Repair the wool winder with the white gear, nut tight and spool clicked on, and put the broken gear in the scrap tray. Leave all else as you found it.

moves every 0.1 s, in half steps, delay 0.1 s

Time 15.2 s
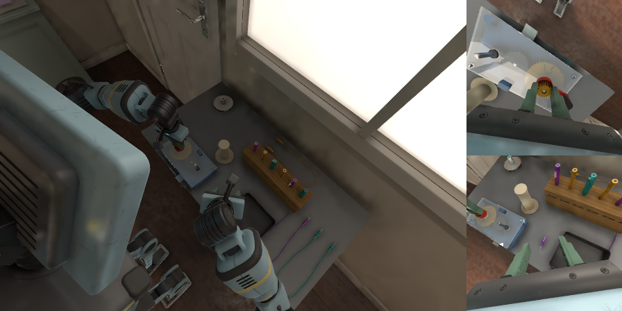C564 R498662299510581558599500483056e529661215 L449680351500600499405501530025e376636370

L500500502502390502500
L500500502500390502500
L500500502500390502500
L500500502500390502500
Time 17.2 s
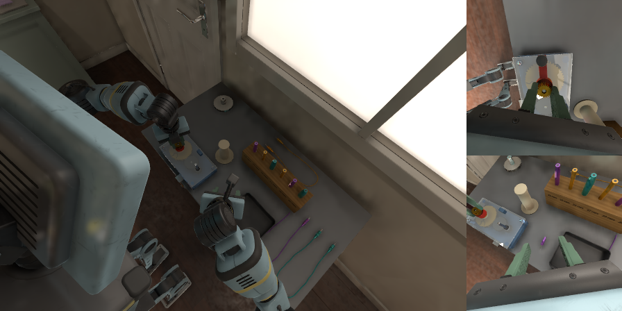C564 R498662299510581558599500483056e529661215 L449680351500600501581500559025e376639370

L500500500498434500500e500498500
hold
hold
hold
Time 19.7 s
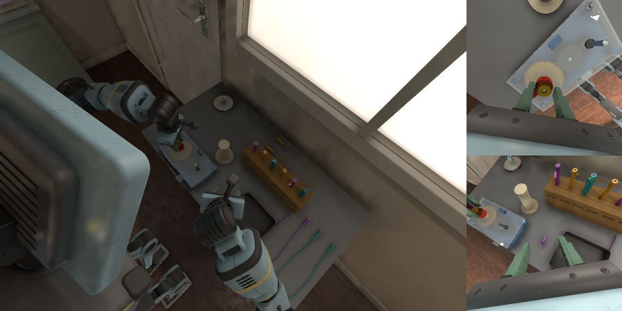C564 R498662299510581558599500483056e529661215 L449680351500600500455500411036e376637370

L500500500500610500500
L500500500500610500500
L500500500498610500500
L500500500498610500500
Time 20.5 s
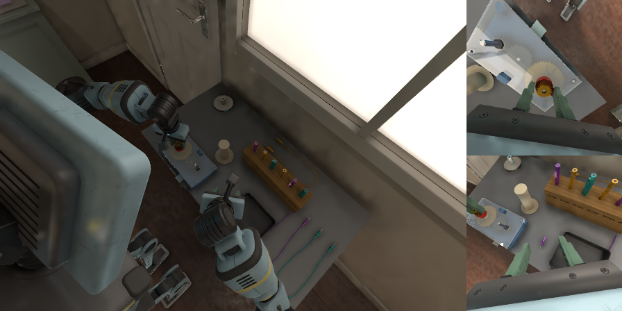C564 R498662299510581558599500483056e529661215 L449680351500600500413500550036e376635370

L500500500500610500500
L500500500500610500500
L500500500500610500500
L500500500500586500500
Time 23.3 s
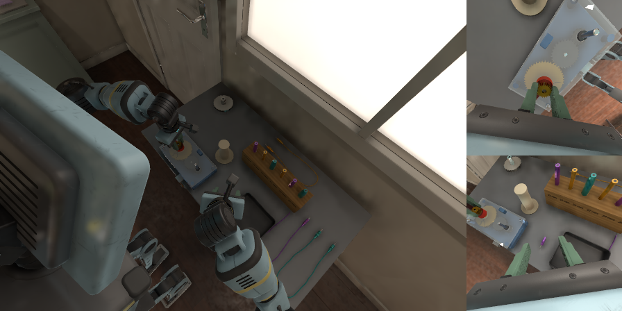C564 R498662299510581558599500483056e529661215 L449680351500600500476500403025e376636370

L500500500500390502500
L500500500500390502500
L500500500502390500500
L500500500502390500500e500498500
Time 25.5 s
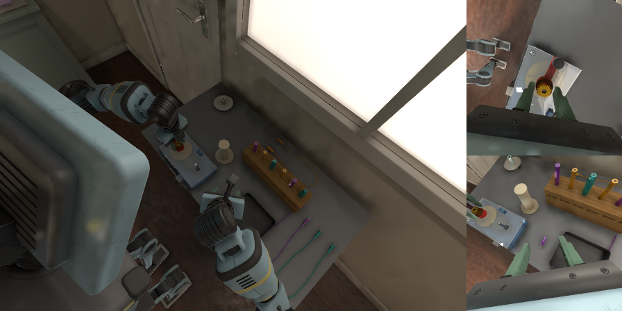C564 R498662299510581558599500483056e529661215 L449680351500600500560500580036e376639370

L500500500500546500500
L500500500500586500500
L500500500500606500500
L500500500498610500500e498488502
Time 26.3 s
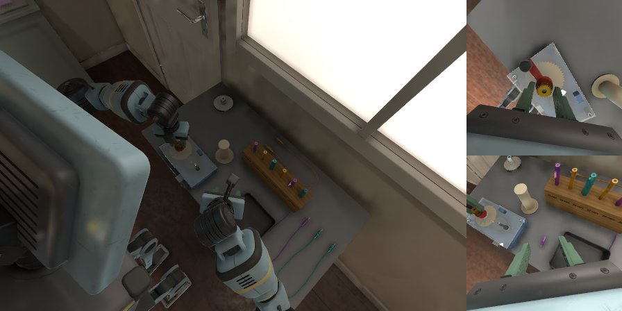C564 R498662299510581558599500483056e529661215 L449680351500600500595500469036e376637370

L500500500498608498500
L500500500500610500500
L500500500500610500500
L500500500500610500500
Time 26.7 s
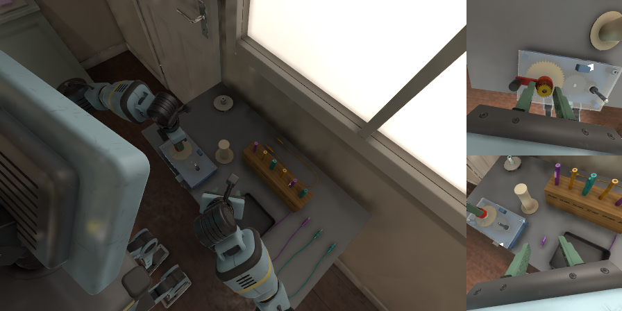C564 R498662299510581558599500483056e529661215 L449680351500600500543500410036e376637370

L500500500500610500500e500494500
L500500500500610500500
L500500500498612500500
L500500500498612500500
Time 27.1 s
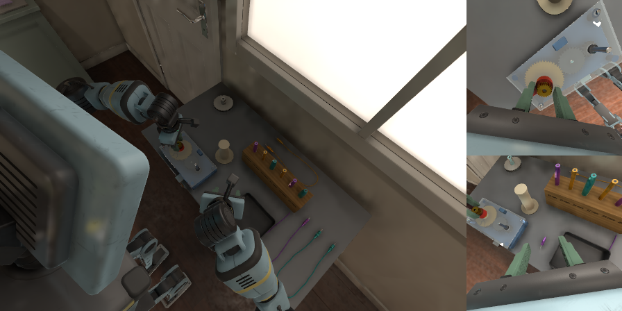C564 R498662299510581558599500483056e529661215 L449680351500600500464500407036e376636370

L500500500500610500500e496490502
L500500500500608498500
L500500500498610500500
L500500500498610500500
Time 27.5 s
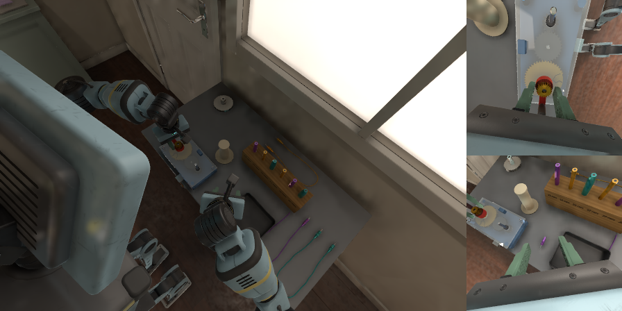C564 R498662299510581558599500483056e529661215 L449680351500600500408500462036e376635370

L500500500500610500500
L500500500500610500500
L500500500500610500500
L500500500498610500500
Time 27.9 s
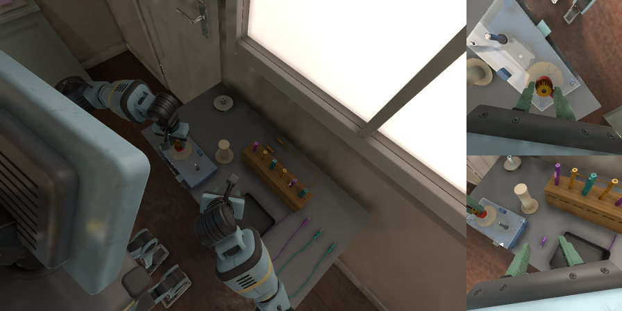C564 R498662299510581558599500483056e529661215 L449680351500600500409500541036e376635370

L500500500498610500500e500496500
L500500500500612500500
L500500500500610498500
L500500500500604500500
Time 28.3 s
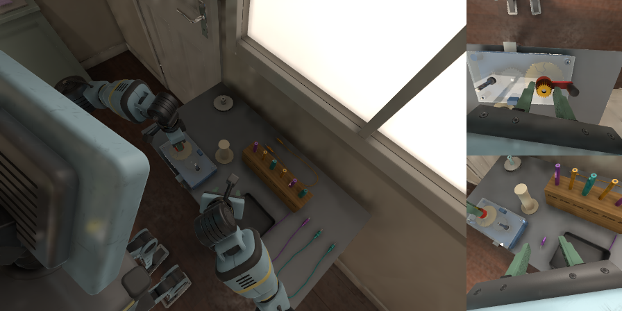C564 R498662299510581558599500483056e529661215 L449680351500600500468500595036e376635370

L500500500500564500500
L502500500500524500500
hold
L500500500500500500464
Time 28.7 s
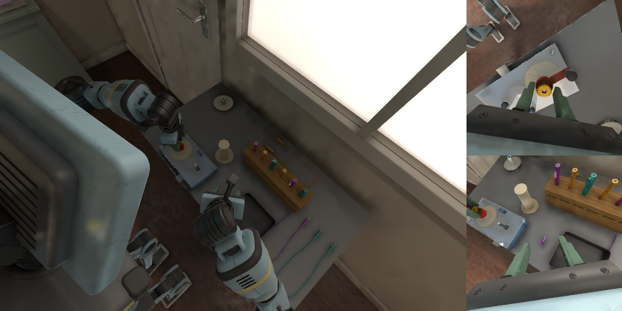C564 R498662299510581558599500483056e529661215 L449680351500600500507500600036e376635370

hold
hold
hold
L500500500500492500500
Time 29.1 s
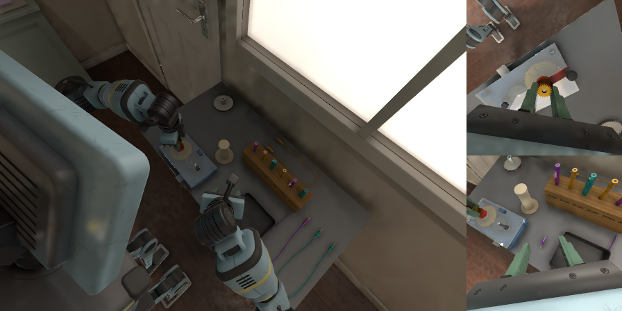C564 R498662299510581558599500483056e529661215 L449680351500600500506500600026e376635370

L500500500500454500500e500496500
L500500500500414500500
L500500500500394500500
L500500500500390500500
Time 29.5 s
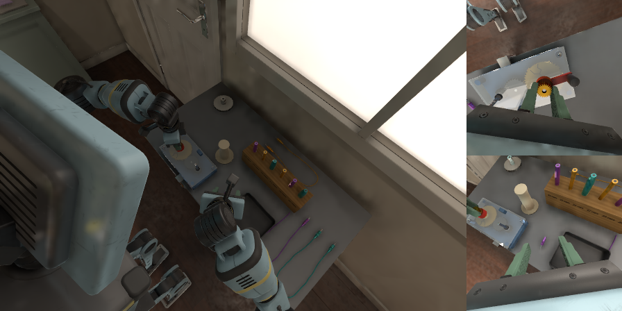C564 R498662299510581558599500483056e529661214 L449680351500600500465500594026e376635370

L500500500500390500500e502498500
L500500500500390500500
L500500500500390502500
L500500500500388502500
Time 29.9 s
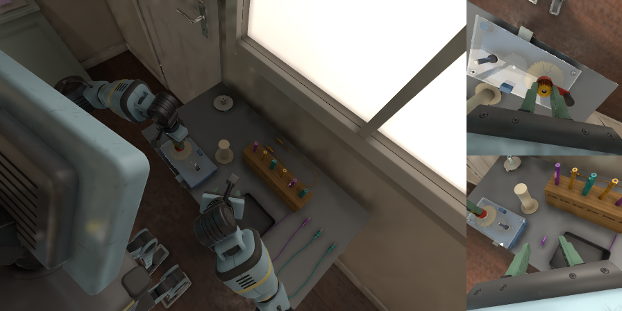C564 R498662299510581558599500483056e529661215 L449680351500600500408501539026e376635370

L500500500502390502500
L500500500502390502500e502498500
L500500500500390500500
L500500500500388500500
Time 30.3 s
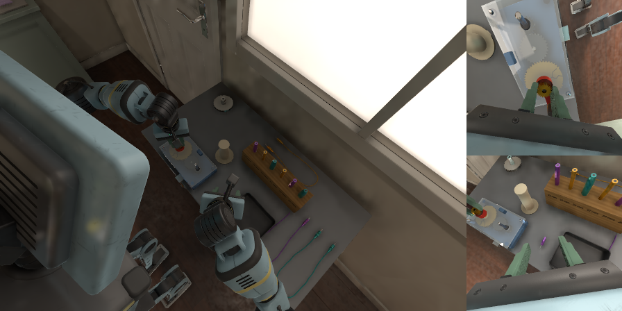C564 R498662299510581558599500483056e529661215 L449680351500600500408500460025e376636370

L500500500500390502500
L500500500500390500500e500498500
L500500500500390500500
L500500500500390500500
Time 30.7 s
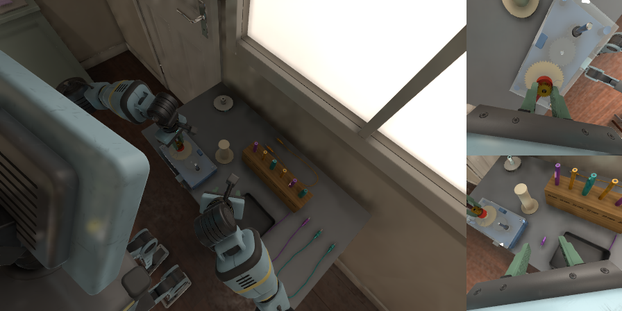C564 R498662299510581558599500483056e529661215 L449680351500600500466500406025e376636370

L500500500500390500500
L500500500500388502500
L500500500500390502500e502498500
L500500500500390500500
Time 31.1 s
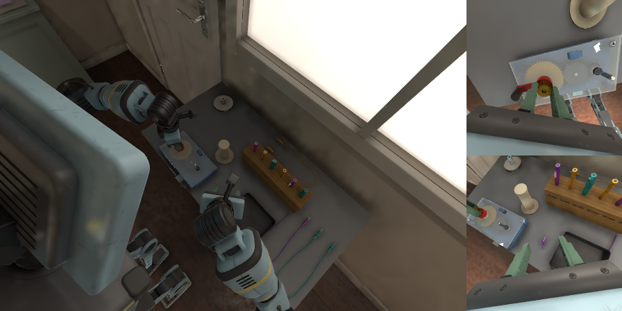C564 R498662299510581558599500483056e529661215 L449680351500600500545500411025e376637370

L500500500502388500500
L500500500502390502500
L500500500500390502500
L500500500500390500500e502498500
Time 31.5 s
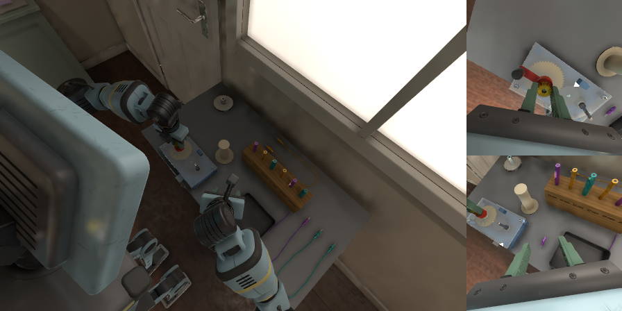C564 R498662299510581558599500483056e529661215 L449679351500600500596500471025e376638370

L500500500500390502500
L500500500500390502500
L500500500500390502500
L500500500500396502500
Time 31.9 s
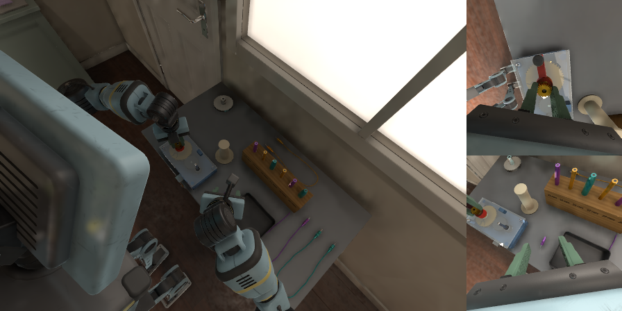C564 R498662299510581558599500483056e529661215 L449679351500600500587500550025e376638370

L500500500500434502500
hold
L500500500500496500500
hold
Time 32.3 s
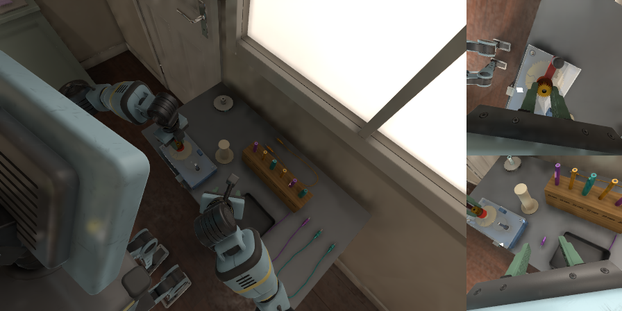C564 R498662299510581558599500483056e529661215 L449679351500600500561500579025e377639370

hold
L500500500500500500511
hold
hold
hold
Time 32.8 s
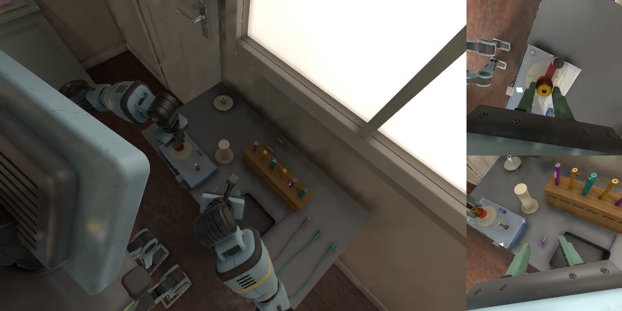C564 R498662299510581558599500483056e529661215 L449679351500600500561500579036e377639370

L500500500500508500500
L500500500500544500500
L500500500500582500500
L500500500498600500500e496488502
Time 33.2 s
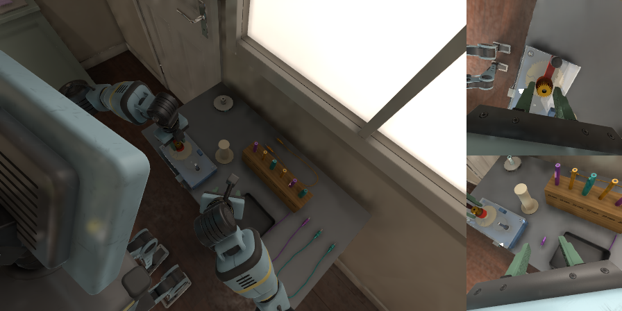C564 R498662299510581558599500483056e529661215 L449679351500600500576500564036e377638370

L500500500498604500500
L500500500500604500500
L500500500500606500500
L500500500500606500500
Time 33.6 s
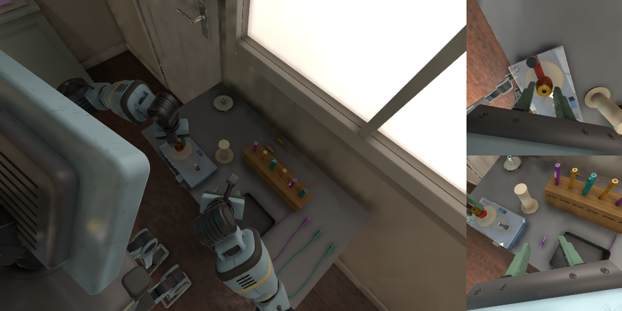C564 R498662299510581558599500483056e529661215 L449679351500600500600500494036e376637370

L500500500500606498500
L500500500498604498500
L500500500498604500500
L500500500500604500500
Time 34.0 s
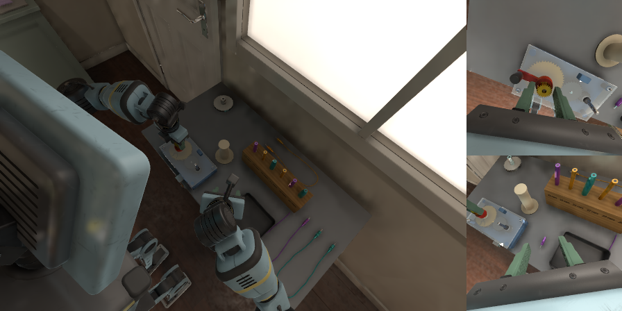C564 R498662299510581558599500483056e529661215 L449679351500600500567500426036e376637370

L500500500500606500500e502494500
L500500500500604500500
L500500500500606500500
L500500500500604500500
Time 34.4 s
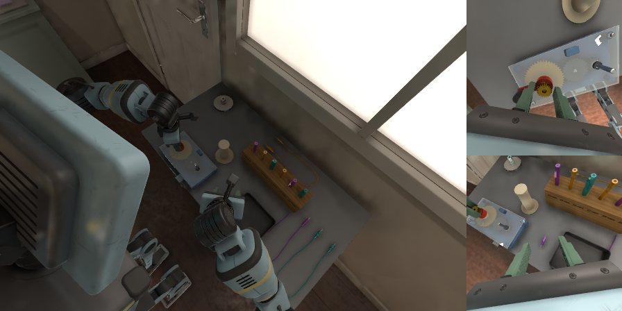C564 R498662299510581558599500483056e529661215 L449679351500600500496500400036e376636370

L500500500498604500500
L500500500498604500500e496490502
L500500500500604498500
L500498500500606498500
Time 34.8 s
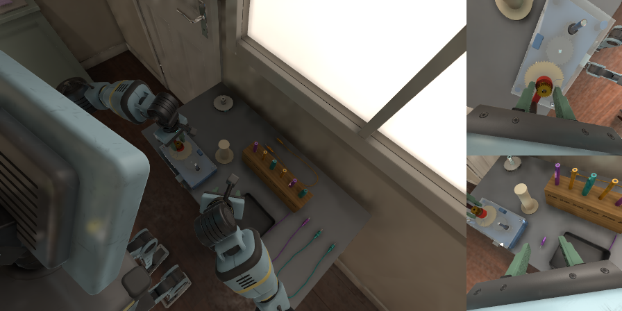C564 R498662299510581558599500483056e529661215 L449679351500600500427500431036e376635370

L500500500500598500500
L500500500500562500500
hold
hold
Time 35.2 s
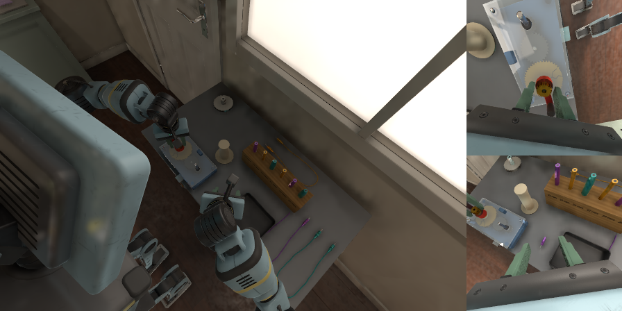C564 R498662299510581558599500483056e529661215 L449679351500600500402500482036e376635370

L500500500500500500464
hold
hold
hold
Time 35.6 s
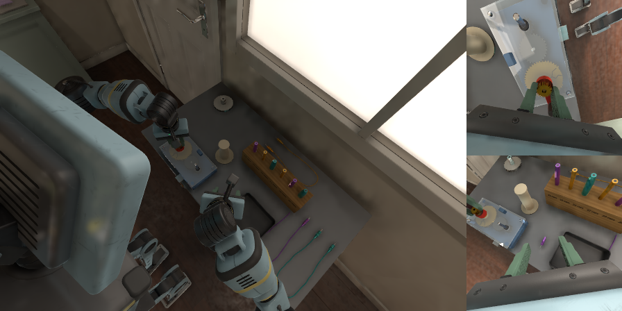C564 R498662299510581558599500483056e529661215 L449679351500600500402500482026e376635370

L500500500500492500500
L500500500500458500500
L500500500500420500500
L500498500500402500500
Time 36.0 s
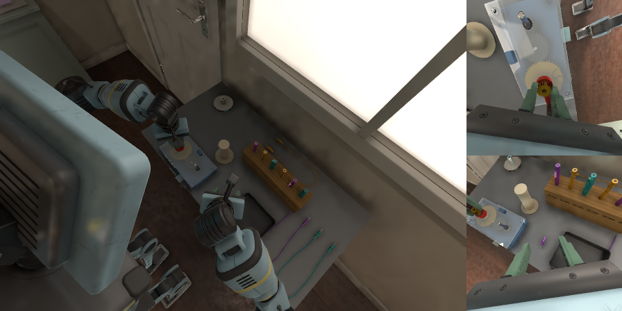C564 R498662299510581558599500483056e529661215 L449679351500600500408500462026e376636370

L500498500500400500500e500496500
L500498500500398500500
L500496500500398500500
L500496500500398502500
